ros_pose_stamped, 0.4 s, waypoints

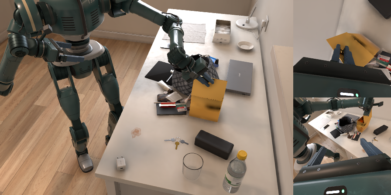R 359 -122 411, -6 89 -45, 100 7 0, 110. L 630 372 237, 40 62 -67, -41 -53 -74, 14. Camera 1302 -355 987, -64 39 -66, 52 86 0
right_pose: {position: {x: 0.3594, y: -0.1223, z: 0.4111}, orientation: {x: -0.581, y: -0.621, z: -0.358, w: 0.386}}
right_gripper: {position: 0.1100}
left_pose: {position: {x: 0.6297, y: 0.3717, z: 0.2366}, orientation: {x: -0.868, y: 0.285, z: -0.103, w: 0.392}}
left_gripper: {position: 0.0142}

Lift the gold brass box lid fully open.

right_pose: {position: {x: 0.3601, y: -0.1220, z: 0.4111}, orientation: {x: -0.581, y: -0.620, z: -0.358, w: 0.386}}
left_pose: {position: {x: 0.6462, y: 0.3519, z: 0.2262}, orientation: {x: -0.825, y: 0.335, z: 0.020, w: 0.455}}
left_gripper: {position: 0.0087}
